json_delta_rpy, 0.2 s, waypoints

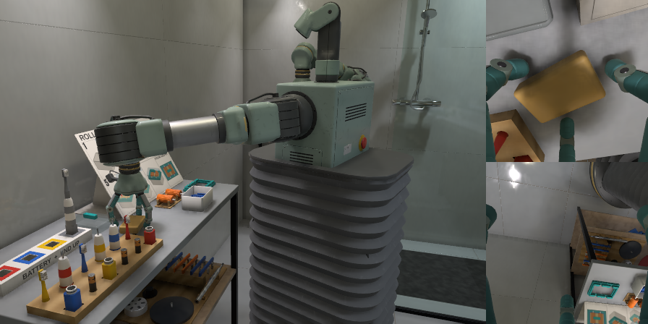R 289 -348 273, 0 0 -100, 0 100 0, 142, tips 0 -82 147, 71 41 147, -71 41 147. L 451 363 25, 1 0 -100, 58 -81 1, 86, tips 0 50 146, 44 -25 146, -44 -25 147. Base. Camera -430 970 475, 59 -77 -26, -79 -61 0

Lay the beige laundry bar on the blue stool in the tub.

{"left": {"position": {"x": 0.0, "y": -0.1, "z": -0.1}, "rotation": {"roll": 0.5, "pitch": 0.2, "yaw": 0.0}, "grip": 0.54, "thumb": {"thumb_x": 0.0, "thumb_y": -5.0, "thumb_z": 0.0}, "index": {"index_x": -4.0, "index_y": 3.0, "index_z": 0.0}, "middle": {"middle_x": 4.0, "middle_y": 2.0, "middle_z": 0.0}}}
